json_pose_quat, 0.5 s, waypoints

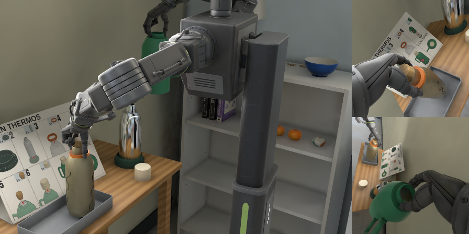R 373 -227 502, 0 0 -100, 71 70 0, 45, tips 13 9 105, 20 67 105, 5 66 105, -9 36 47, -18 35 43. L 377 298 221, 0 0 -100, -87 50 0, 61, tips 13 -1 105, 20 -76 106, 5 -75 105, -8 -34 55, -18 -33 50. Base. Camera -392 1389 828, 36 -87 -35, -92 -40 4
{"right": {"position": [0.373, -0.227, 0.502], "rotation": [0.003, -0.384, -0.923, 0.000], "gripper": 0.045, "thumb": [0.013, 0.009, 0.105], "index": [0.020, 0.067, 0.105], "middle": [0.005, 0.066, 0.105], "ring": [-0.009, 0.036, 0.047], "little": [-0.018, 0.035, 0.043]}, "left": {"position": [0.377, 0.298, 0.221], "rotation": [0.002, 0.500, -0.866, 0.002], "gripper": 0.061, "thumb": [0.013, -0.001, 0.105], "index": [0.020, -0.076, 0.106], "middle": [0.005, -0.075, 0.105], "ring": [-0.008, -0.034, 0.055], "little": [-0.018, -0.033, 0.050]}, "base": [0.000, 0.000, 0.000]}

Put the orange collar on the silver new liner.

{"right": {"position": [0.373, -0.227, 0.503], "gripper": 0.030, "thumb": [0.017, 0.050, 0.091], "index": [0.017, 0.044, 0.100], "middle": [0.005, 0.045, 0.097], "little": [-0.018, 0.035, 0.042]}, "left": {"position": [0.377, 0.298, 0.219], "rotation": [0.001, 0.500, -0.866, 0.001], "gripper": 0.056, "thumb": [0.013, -0.004, 0.105], "index": [0.019, -0.073, 0.106], "middle": [0.005, -0.070, 0.105]}}
